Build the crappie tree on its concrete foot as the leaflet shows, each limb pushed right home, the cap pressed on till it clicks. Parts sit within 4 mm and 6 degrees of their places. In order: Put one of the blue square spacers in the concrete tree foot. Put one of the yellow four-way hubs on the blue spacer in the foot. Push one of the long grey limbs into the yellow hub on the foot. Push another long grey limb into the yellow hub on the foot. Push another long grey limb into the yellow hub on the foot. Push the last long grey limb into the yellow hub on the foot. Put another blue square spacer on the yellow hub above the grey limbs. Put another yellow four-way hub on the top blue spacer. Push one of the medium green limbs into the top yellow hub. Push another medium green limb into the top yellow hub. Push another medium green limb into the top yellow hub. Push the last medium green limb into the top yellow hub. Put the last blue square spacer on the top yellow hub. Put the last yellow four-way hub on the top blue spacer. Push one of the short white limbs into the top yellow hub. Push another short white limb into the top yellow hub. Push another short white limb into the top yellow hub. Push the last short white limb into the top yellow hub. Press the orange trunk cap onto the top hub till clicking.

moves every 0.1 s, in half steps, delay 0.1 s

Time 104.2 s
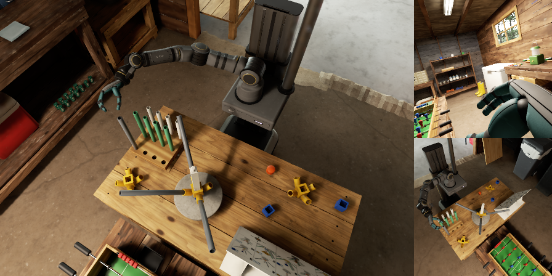C560 R398708405514544411405482476037t509515604i518564605m503564606e483719487

R463602554499496487500
R482612540500496485500
R507618523498498484500
R527618508500498485500
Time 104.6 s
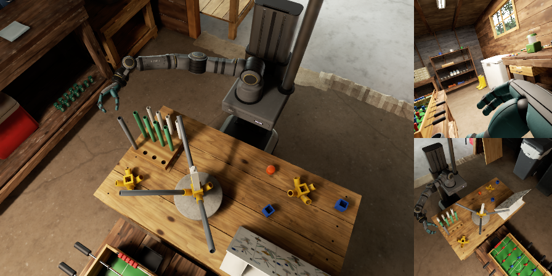C560 R390726416520541411404489474037t509515604i518564605m503564606e481727482

R541606492499498487500
R545588478501498487500
R539564467
R529542458
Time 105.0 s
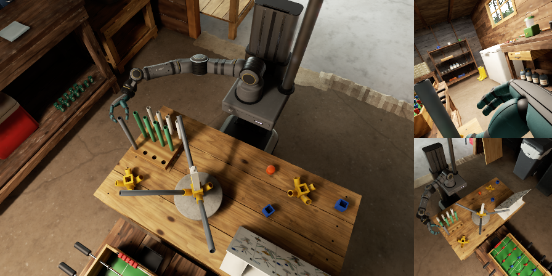C560 R395743416524539411404497473037t509515604i518564605m503564606e483738491

R520528454
R516522453
R512516464
hold
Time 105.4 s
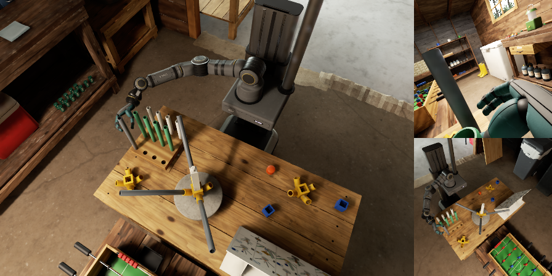C560 R400752408525539411404499473037t509515604i518564605m503564606e484742492

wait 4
R501500498
hold
hold
R501500498
hold
hold
R502500496
R502500496501500498500
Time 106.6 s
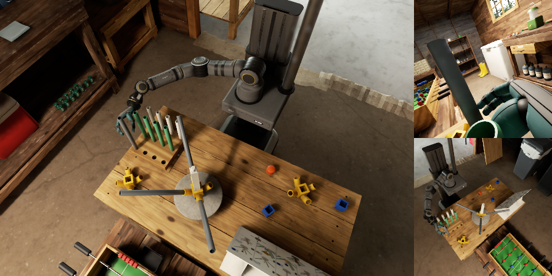C560 R401753405525539411404499473037t509515604i518564605m503564606e484742491

R502500496
hold
hold
Rt502514500i500492501m500489500
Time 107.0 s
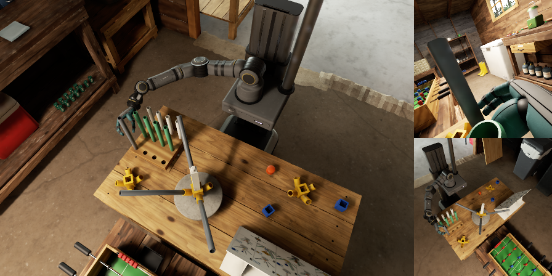C560 R401753405525539411404500473037t509515604i518564605m503564606e484742491

Rt501515501i501491501m500491501
Rt502515500i500490500m500490500
Rt501511499i500487498m500489498
Rt502515497i499486496m500488497
